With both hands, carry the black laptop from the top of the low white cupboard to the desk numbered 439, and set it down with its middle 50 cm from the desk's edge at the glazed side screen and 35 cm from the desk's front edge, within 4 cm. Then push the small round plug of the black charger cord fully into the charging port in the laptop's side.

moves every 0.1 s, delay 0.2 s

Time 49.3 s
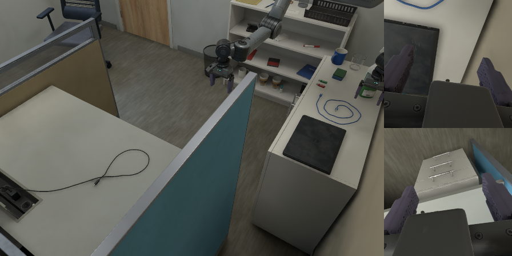C545 R534729544501600495578496438094e597675600 L718741533496600492584499446094e776666599

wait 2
R499500499500498500500
R498501498501495501500
R496502497502491502500
R495502496503488502500
R494502494503485503500e499499499
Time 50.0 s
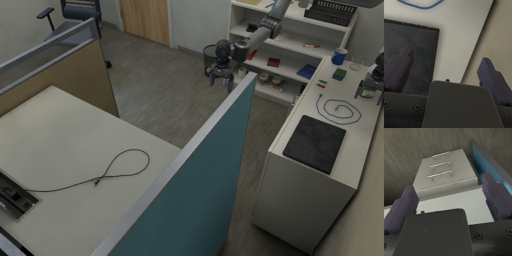C545 R533729543500600496583498444094e597675599 L718741533496600492584499446094e776666599

R493503492503482504500e499500500
R493505491503478504500e498499498
R492504488503475504500e497497497
R492505485503473503500e497497497
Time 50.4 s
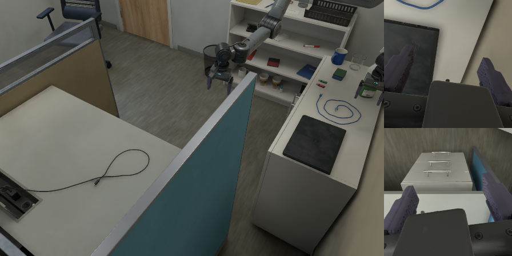C545 R530731540495600501595505470094e596674598 L718741533496600492584499446094e776666600

R493507484503470503500e496497498
R495507483503468504500e496497498
R498507480502466503500e496496497
R501509479501464502500e496497497
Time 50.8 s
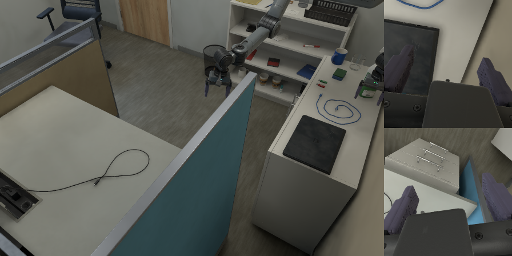C545 R527733533489599503598511515094e594672597 L718741533496600492584499446094e776666599

R503511480500462501500e496497497
R507511480500461500500e496497497
R512510481499460499500e495496498
R515511483498459498500e495496499
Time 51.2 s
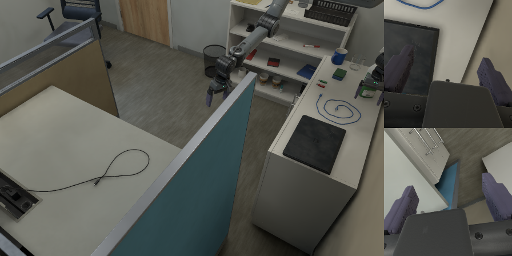C545 R528738524487599497574512566094e592671595 L718741533496600492584499446094e776666600

R518512487497459497500e494496500
R521510491496459497500e494497501
R522508495495460496500e494497501
R524507498494461495500e493496501
